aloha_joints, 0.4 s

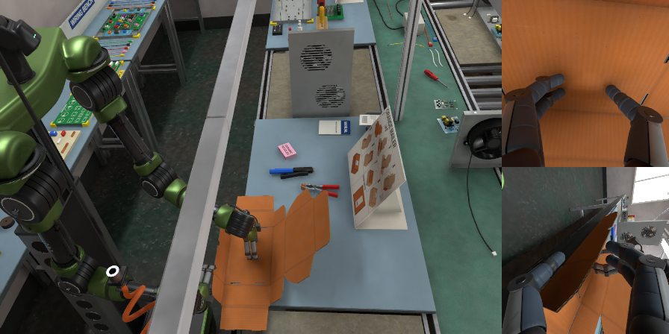R joints 8 -12 101 25 -90 -91, 395 -92 61, 11 90 -42, 7 41 91, 60, tips 0 -40 146, 12 38 147, -12 38 147. L joints -27 17 71 -37 -103 -64, 528 64 20, 7 -1 -100, 0 100 -1, 60, tips 0 39 146, 12 -38 146, -12 -38 146. Torso joints 713. Base. Camera 751 -873 1342, -15 71 -69, 99 10 -11
[-0.480, 0.296, 1.244, -0.647, -1.793, -1.125, 0.48, 0.000, 0.039, 0.146, 0.012, -0.038, 0.146, -0.012, -0.038, 0.146, 0.143, -0.212, 1.759, 0.438, -1.576, -1.587, 0.48, 0.000, -0.040, 0.146, 0.012, 0.038, 0.147, -0.012, 0.038, 0.147, 0.713, 0.000, 0.000, 0.000]

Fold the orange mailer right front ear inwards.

[-0.476, 0.291, 1.226, -0.634, -1.769, -1.115, 0.46, 0.000, 0.037, 0.146, 0.012, -0.037, 0.147, -0.012, -0.038, 0.147, 0.251, -0.115, 1.681, 0.471, -1.627, -1.685, 0.48, 0.000, -0.040, 0.146, 0.012, 0.038, 0.147, -0.012, 0.038, 0.147, 0.712, 0.000, 0.000, 0.000]
